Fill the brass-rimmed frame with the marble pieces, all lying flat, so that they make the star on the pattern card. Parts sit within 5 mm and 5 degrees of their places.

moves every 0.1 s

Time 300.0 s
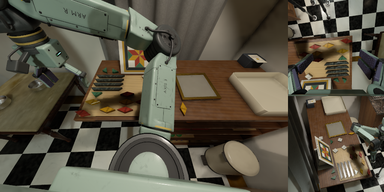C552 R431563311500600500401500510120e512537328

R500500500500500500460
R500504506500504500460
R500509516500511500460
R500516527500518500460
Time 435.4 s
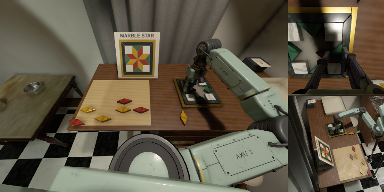C552 R568612353500600500400500497033e588565266

R499504500
R499503500
hold
hold
hold
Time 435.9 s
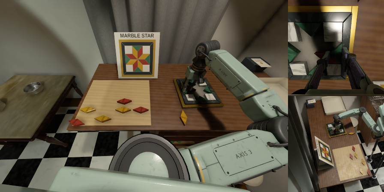C552 R568613353500600500400500497033e588566266

R500500500500500500514
R500500500500500500507
hold
hold
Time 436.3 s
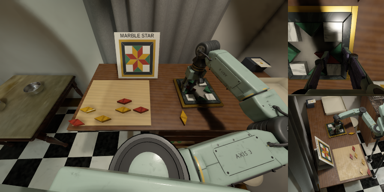C552 R568613353500600500400500497040e588566266

R498494499500502500504
R495483497500506500500
R485477493500511500500
R473477487500516500500
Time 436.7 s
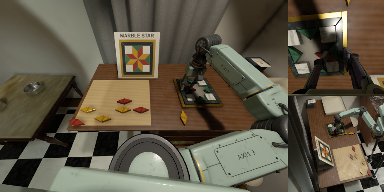C552 R563606351500600501400500509045e587563266

R463483482500519500500e498483495
R459490480500519500500e496472491
R456496479499519501500e495471492
R456499479499519501500e495479496
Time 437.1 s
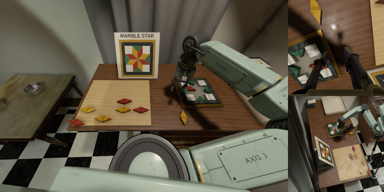C552 R545602343501600500407501536045e586552263

R456500479500519501500e496488500
R456500478500520501500e498495503
R456500478500520501500
R456500479500519501500
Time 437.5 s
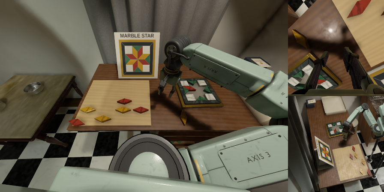C552 R526602333501600501421500562045e584548264

R456500480499519501500
R455500479499519501500e493493518
R456501479500519501500e496505523
R456501479500519501500e494503526
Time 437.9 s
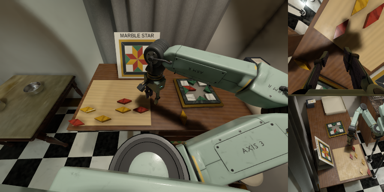C552 R507602324501600500442500581045e581544271

R459503481500518501500e491504530
R465508483500516501500e490502527
R474512488500513501500
R487513494499507501500
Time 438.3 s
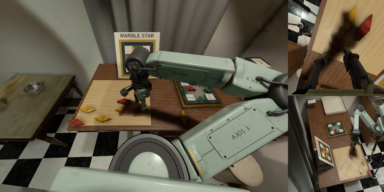C552 R494606318501600500461500592045e577544282

R496511498499503501500
R500507500500501501500
R500504500
hold
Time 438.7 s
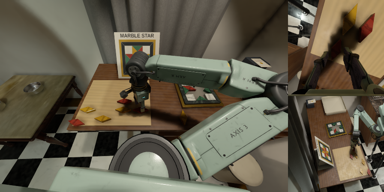C552 R494608318500600500462500592045e577544283

hold
hold
R499507500
R499514500
R499516500
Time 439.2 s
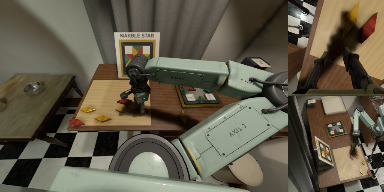C552 R493611318500600500462500592045e577545283

R499514500
R500509500
R500505500
hold
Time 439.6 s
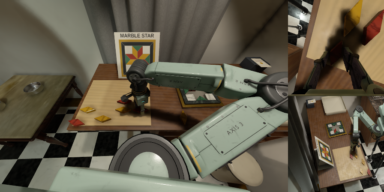C552 R493616318500600500462500592045e577547284

hold
R500500500500500500460
R500500500500500500460
R500500500500500500460
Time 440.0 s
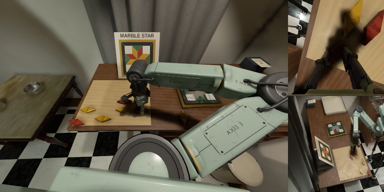C552 R493616318500600500462500592037e577547285

R500500500500501500460
hold
R500500500500500500500
R500499500
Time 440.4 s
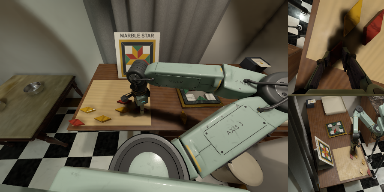C552 R493616318500600500462500593034e577547285

R500494500
R500488500
R500485500
R500485500
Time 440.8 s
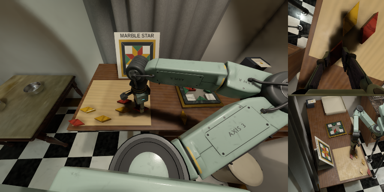C552 R493611318500600500462500593034e577545284

R500489500
R500494500
R500497500
hold
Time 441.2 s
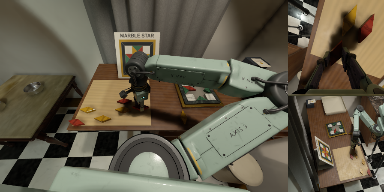C552 R493608318500600500462500593034e577544283

hold
hold
R506491502500506500500
R513483504500514500500e506502488
R527483508500521500500e513512480
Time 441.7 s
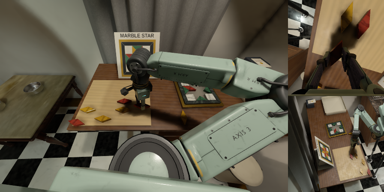C552 R496605319500600500472500596034e578544280

R539489511500525500500e514511471
R549493514499530500500e514505462
R553497516500532499500e510499461
R557500517500534499500e507498463
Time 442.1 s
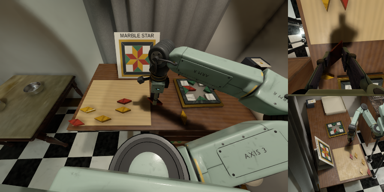C552 R516601324499600500514501599034e584547265

R556500517500534499500
R556500517500534499500
R557500517501534499500
R556499517501534499500
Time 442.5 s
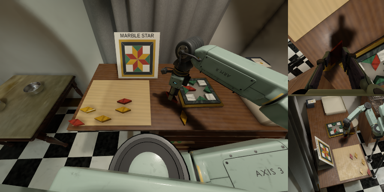C552 R540601331499600499560501580034e585547254

R557499517500535499500
R556500517500533499500
R556501517501533499500
R551501515501531499500
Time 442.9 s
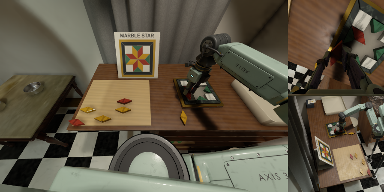C552 R564601338499600499592501540034e585546251

R545502514500528499500
R536508512500524499500
R525513508501518498500
R512513504501509498500
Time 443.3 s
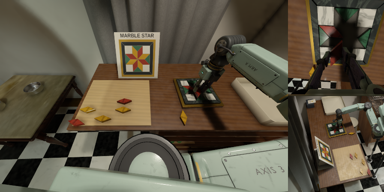C552 R580605343499600500600501506034e585546253

R504510502
R500507501500500500500
R499505501
hold
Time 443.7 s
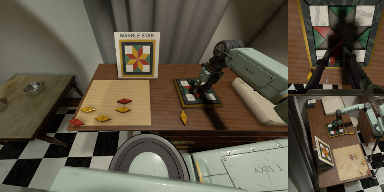C552 R581608343500600500600500503034e586548253

hold
hold
R500502500
R500505501
R499506501
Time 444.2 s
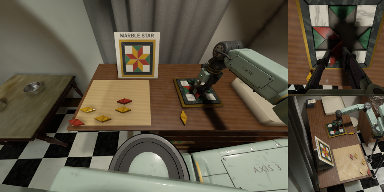C552 R581609344500600500600500503034e586548253

R499506500
R500506499
R500506498
R500504499
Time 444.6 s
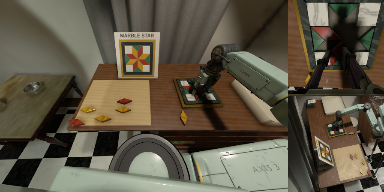C552 R581612343500600500600500503034e586549253

R500502499
R499501500
hold
hold
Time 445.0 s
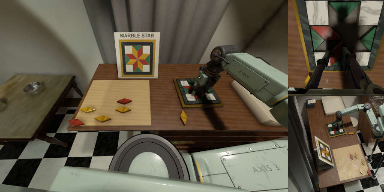C552 R580613343500600500600500503034e586550253

hold
R500500500500499500514
R500500500500499500506
R500500500500500500500
hold
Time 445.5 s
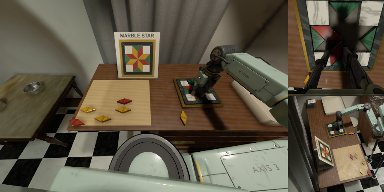C552 R580613343500600500600500504040e586550253

R499494498500500500505
R497485496500498500500
R491481488500496500500
R483482477500495500500
